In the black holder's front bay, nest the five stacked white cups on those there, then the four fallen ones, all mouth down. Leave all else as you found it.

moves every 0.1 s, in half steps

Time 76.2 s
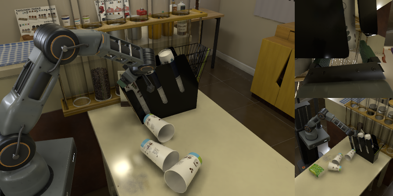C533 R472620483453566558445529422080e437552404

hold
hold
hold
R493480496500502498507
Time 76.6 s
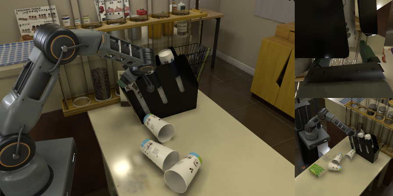C533 R472620483453566558445529422080e437552404

R488462491501504494500
R490462479505512487500
R501474467507520479500
R513484452507524475500
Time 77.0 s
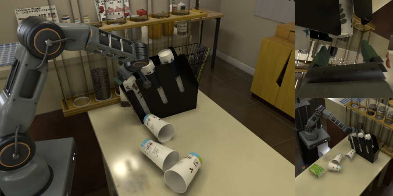C533 R471614479464568564441537428087e429544397

R521492443506526473500
R525504442506526473500
R529514443504528472500
R534526446502528474500
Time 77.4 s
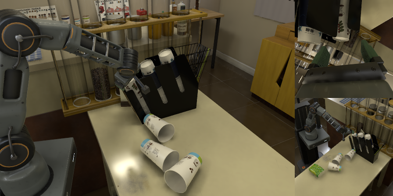C533 R476614466493569572437553443087e420538387

R537536453500528473500
R537550463495528474500
R535560469493528476500
R535568479489528477500
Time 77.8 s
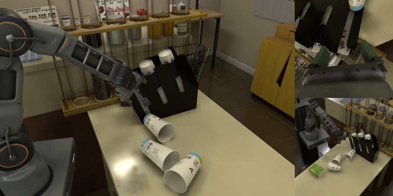C533 R485624457521569569438564455087e419538385

R533570491484528480500
R529566500481524486500
R523560505479520491500
R523552507479518495500
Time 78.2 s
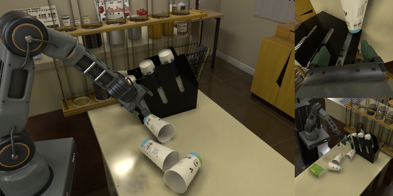C533 R491637456540573555438566458087e425541392

R523544507476518497500
R521532507479514502500
R517526508483510504500
R519522506482508508500e519518525
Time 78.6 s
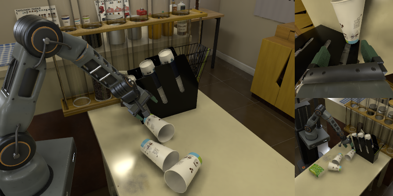C533 R495646457546580538433559455087e430544400

R525520509479508514500
R522524511474508525500
R519516514480504528500
R514516511484502527500
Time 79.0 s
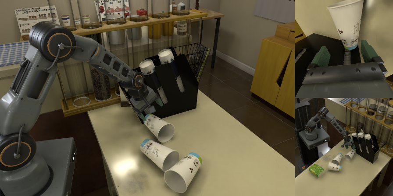C533 R500652460534592520423539450087e436551406

R507510508489500520500
R503506505493500515500
R502502502496500509500
hold
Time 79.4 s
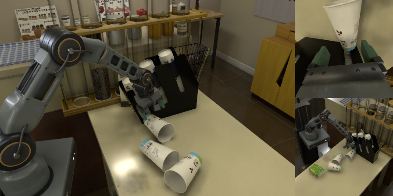C533 R501653461522597514419526448087e439555408

hold
R502526500500500498497
R505554503502500498500
R507572504
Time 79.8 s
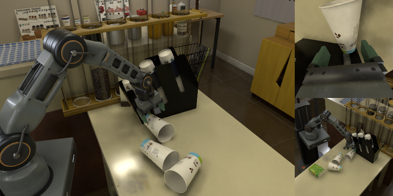C533 R501657461522597514419526448087e441558410

R507574504502500500500
R506560501502500500497
R504542501
R502522500500500500497
